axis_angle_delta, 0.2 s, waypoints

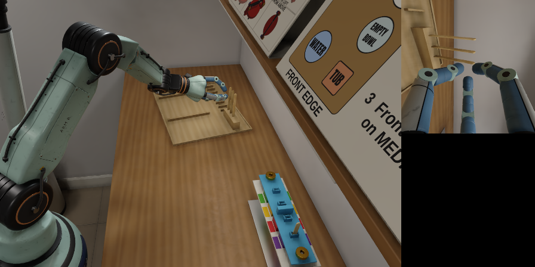R 527 477 150, 91 17 -38, 41 -43 81, 16, tips 0 -16 146, 14 8 146, -14 8 147. Base. Camera 320 -516 756, 10 78 -62, 99 -12 0

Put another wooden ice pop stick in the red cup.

position: 2.3 0.3 -0.7; rotation: 0.70 -0.15 0.70 0.1; gripper: 1.8; thumb: 0.0 0.0 0.0; index: 0.0 0.0 0.0; middle: -0.1 0.1 0.0
base: 0.0 -0.1 0.0
